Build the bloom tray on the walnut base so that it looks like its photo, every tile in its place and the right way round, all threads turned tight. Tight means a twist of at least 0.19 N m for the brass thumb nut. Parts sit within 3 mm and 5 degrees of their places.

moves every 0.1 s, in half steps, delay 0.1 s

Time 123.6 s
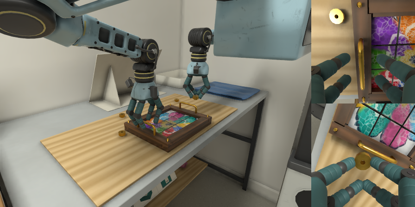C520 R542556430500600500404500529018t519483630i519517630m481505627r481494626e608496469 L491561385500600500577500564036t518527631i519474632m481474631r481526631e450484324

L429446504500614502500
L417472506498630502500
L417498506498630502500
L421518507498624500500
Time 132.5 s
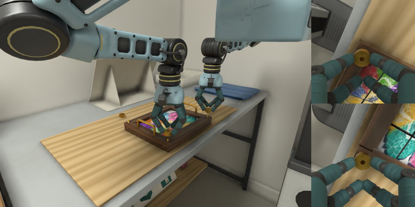C520 R551566417500600500404500529018t519483630i519517630m481505627r481494626e610498465 L510565373500600500404500529019t519516631i519481631m481492628r481508628e456494322

R502510498 L502508500
R502508498 L502508498t500495498
R502508498 L502508498
R502506498 L500508498i500507498
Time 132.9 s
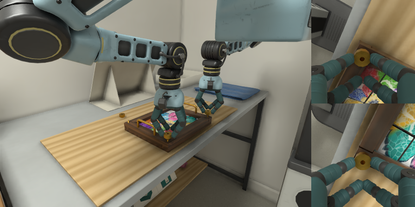C520 R552568417500600500404500529018t519483630i519517630m481505627r481494626e610499464 L510567373500600500404500529019t519516631i519481631m481491628r481509628e456495322

R500506498 L500506498
R500506498 L500506498t500494498i501509497m500501500r500499500
Li501510497m500502500
L502502498i501510497
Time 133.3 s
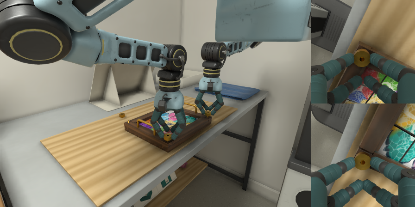C520 R552569417500600500404500529018t519483630i519517630m481505627r481494626e610499464 L510568373500600500404500529019t519516631i519481631m481491628r481509628e457495322

Li501510497
Li501509497m500499500
Lt500495498i501508497
R502500498502506500500t500514495i501478490m500490495r500510495 L502500496500504500500i501508498r500501500
R507500495502544500500i501477490m500489495r500511495 L509500493500542500500i501507498m500499500
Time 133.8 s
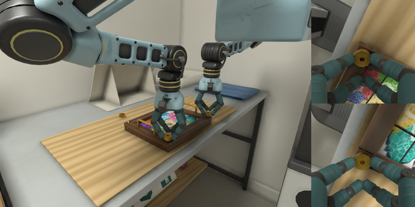C520 R552569417500600500404500529018t519483630i519517630m481505627r481494626e610499464 L510569373500600500404500529019t519516631i519481631m481492628r481508628e457496322

R513500489500590500500 L515502490500588500500t500494498i501509497m500501499r500499499e493482523
R518502486500624500500 L520502486500624500500t500492498i501510497m500503499r500497499e490472533
R516502482500638500500 L518500482500638500500t500491497i501512496m500504498r500496498e488466535
R513500477500642500500i501478490m500490494r500510495 L515500478500640500500i501512496e488464531
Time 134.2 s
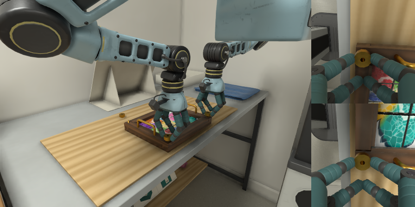C520 R554569415500600500440500580018t518482630i519516630m481505627r481494627e613502461 L513569371500600500440500580018t519516631i519482630m481493628r481507628e455492326

R509500475500642500500 L509500475498640500500i501511497e489462529
R503502474502642500500t500513495i501479490m500491495r500509495 L503500474498640500500i501510497m500502499r500498499e489456529
R499502476502640500500 L499500474498640500500t500491497i501510497r500498500e489454527
R493502475502640500500 L495500475500642500500i501510497m500501500e491450527
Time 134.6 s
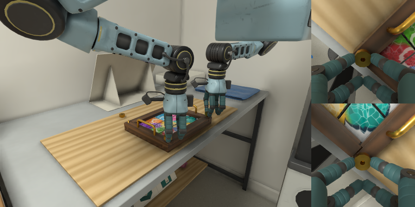C520 R555569411500600500521500598018t518482630i519516630m481505627r481494627e616508456 L514569368500600500521500598018t519516631i519482630m481493627r481507628e453484332

R488500479500642500500 L489500477500640500500i502509497r500499500e491464505
R484500482500642500500 L484500480498640500500t499492498i502509497e494486483
R482500486500642500500e499538458 L482502484498640500500i502509497e494498467
R479502489502642500500t500514495i501478490m500490495r500511495e487526474 L479502487500640500500i502508498m500501500e494502463
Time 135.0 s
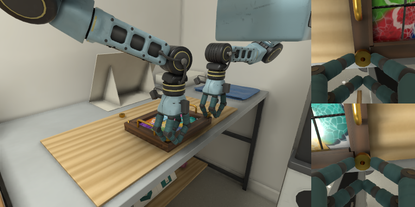C520 R553569408500600500588500548018t518482630i519516630m481505627r481493627e617515448 L511569365500600500587500549018t519517631i519482631m481493628r481507628e452480330

R477502493502642500500e477512493 L477502491500640500500t500493498i502508498m500501500r500501500e496500465
R478502499502640500500e473504505 L476500497500642500500i502507498m500499500e497498473
R477500503500640500500e477502505 L477502503500642500500t500494498i502506498r500502501e496496479
R479500510500640500500e486504500 L479502508500640500500t499495498i502506498m500498501e497496488
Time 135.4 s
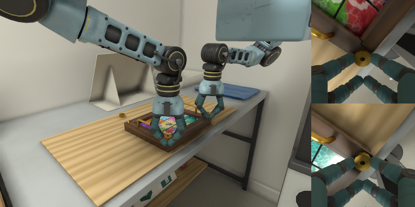C520 R549569408500600500594500466018t518483630i519516630m481505627r481494627e613517448 L508569364501600500594499466019t519516631i519481631m481492628r481508628e451480325

R482500514500642502500e492502499 L480502512500640502500i502506498m500498501r500502501e499498494
R486502516502642502500t500513495i501478490m500491495r500509495e496500502 L484500516500640502500i502508498r500501500e499494506
R490502517502630500500t500510497i501482493m500493496r500507496e500500500 L488500519500630502500t500496499i502507498m500500499r500500499e499498506
R497502508500554500500t500504499i500493498m500497499r500503499e495494507 L495500507500554500500t500499500i501503500m500501500r500499500e501512488
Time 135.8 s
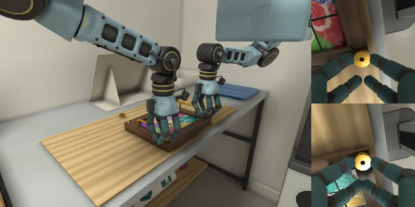C520 R546569410500600500545500411018t518483630i519517630m481505627r481494627e612517447 L505569366500600500546500411019t518516631i519481631m481491629r481509629e451479325

R505500495500460500500t500499500i500501500m500501500r500499500 L503502494500460500500t500501500i500499500m500499500r500501500
R510500483500388500500t500497500i500503500m500503500r500497500 L508502485500388500500t500503500i500497500m500497501r500503501
R516500482500358500500 L514500482500358500500t500504500i500495500m500495501r500505501
R520500484498352500500 L520500484500352500500m500496500r500504500
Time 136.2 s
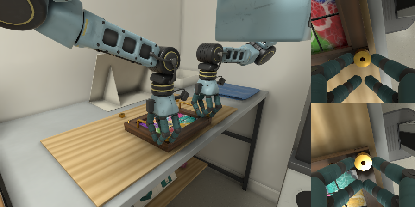C520 R547569409500600501572501430024t518480630i519520631m481508627r481491627e610514452 L506569365501600499572499431025t518519631i519478631m481489629r481511629e452485319

R523500489498352500500t500501500 L523498489500352502500i500499500
R525500495500352500500 L525500495500352502500i500503500m500495501r500505501
R524500499500352498500t500501500m500507502r500494502 L524500499500352502500m500494502r500506502
R526500505500352498500t500499500m500509502r500492502 L524500503502352500500m500494502r500506502e520540486
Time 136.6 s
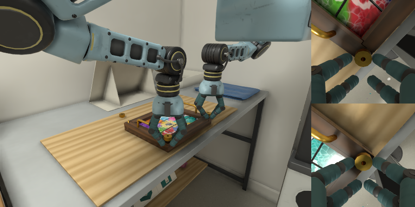C520 R551569408500600501599500513024t518481630i519520631m481509627r481490627e608508458 L510569364500600499599500513026t518521631i519478631m481484630r481516630e456493315

R523500509498354498500m500508502r500493502 L523500507502354500500i500501500
R521498513498354498500 L521500513500354500500m500497500
R516498516498354500500m500504502r500496502 L516500518500352500500m500498500r500502500
R512498520500352500500t500500501 L512500520500352500500
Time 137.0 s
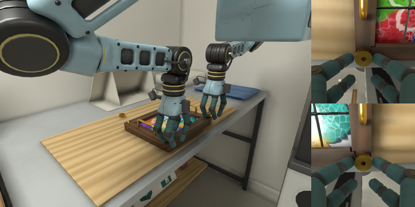C520 R554569410500600500553500585025t518480630i519520630m481517630r481483630e607501463 L513569366501600500552500585025t518521631i519479631m481480631r481520631e460500313

R506500521500352500500m500503501r500497501 L508500521500352502500
R501500522500352498500i500501501 L501500522500352502500
R497500522500354498500t500499500e477456523 L495500522500352500500
R491498521500354498500e471456523 L492500519500354500500
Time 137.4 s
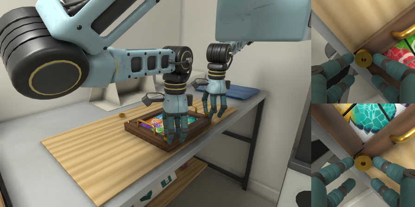C520 R555569413500600501477499597025t518480631i519521631m481520631r481480631e605496466 L513569370500600500476501597025t518521631i519479631m481479631r481521631e464506312

R486498518500352498500m500501501e465458520 L488500517500354500500
R482498514500352498500e462460518 L482500512500354502500
R481498510500364500500t500505500i500494500m500496501r500504501 L483500508500364502500t500495500i500505500m500504500r500496500
R492500501500442500500m500495500 L494500501500442500500r500495500
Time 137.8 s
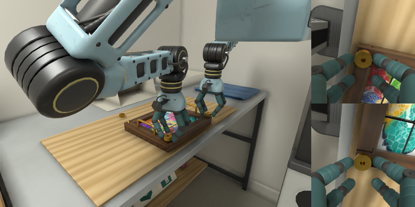C520 R552569416500600501406500534025t518480631i519520631m481520631r481480631e598487470 L511569373501600499406501534024t518520631i519480631m481480631r481521631e470512308

R506500497500538500500t500505500m500495500r500504500 L506500497502538500500t500495500i500505500m500504500e487490509
R517500490500612500500t500504499i500494498m500494498r500505498 L517500490502610500500t500496499i500505499m500504499r500496499
R520500486500640500500t501509496i500486494m500487494r500512494 L520500486502640500500t500489495i500516493m500514494r500486494
R516500482500646500500t501512495i500481492m500483492r500516493 L516498480500646500500t500483492i500525487m500522489r500478489
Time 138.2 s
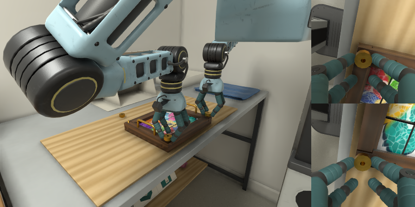C520 R553569416500600501421500561019t518482631i519517632m481514631r481485630e600488470 L512569372500600500420500560019t518518632i519482632m481484630r481516630e468511309

R513500477500648500500t500511496i500484493m500489495r500511495 L513498477500648500500t500485493i500521490m500516492r500484492
R507500475502648502500t500512496i500482493m500493498r500507498 L507498475500648500500t500487495i500519492m500507497r500493497
R503500474502648502500i500483493 L503498474500648500500m500506498r500494498
R497500475502648502500m500494498 L497498475500648500500e470456513
